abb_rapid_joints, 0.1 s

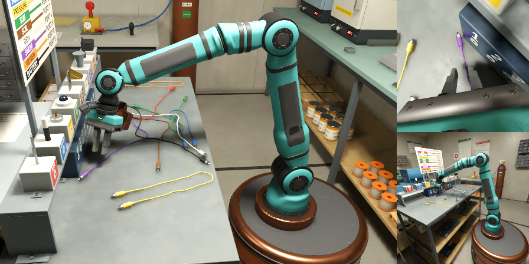R joints -5 11 99 21 58 117, 792 134 861, 20 32 -93, 85 -52 0, 26. Base. Camera 594 1147 1521, -10 -86 -51, -99 10 4
MoveAbsJ [-5.2,10.8,99.1,20.8,58.0,117.3], vmax, fine, tool0;
g_MoveTo 25.6;
Set_base [0.0,0.0,0.0];

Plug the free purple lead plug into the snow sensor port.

MoveAbsJ [-5.2,11.1,99.6,20.9,57.3,117.0], vmax, fine, tool0;
Set_base [-0.1,0.0,0.0];
